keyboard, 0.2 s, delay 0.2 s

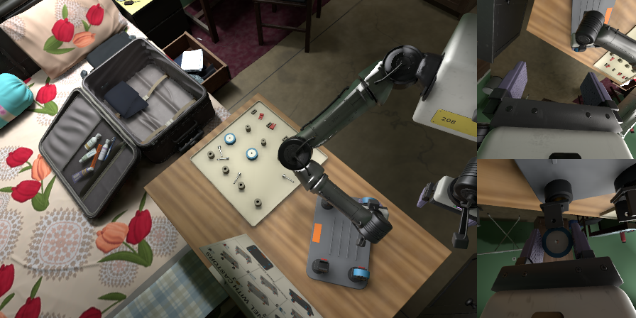R 276 1196 360, 14 77 62, -97 -1 23, 49. L 364 833 238, 0 100 0, -88 0 48, 94. Base. Camera 1299, -14 89 43, 99 15 0

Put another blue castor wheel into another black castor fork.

R> f4 x10
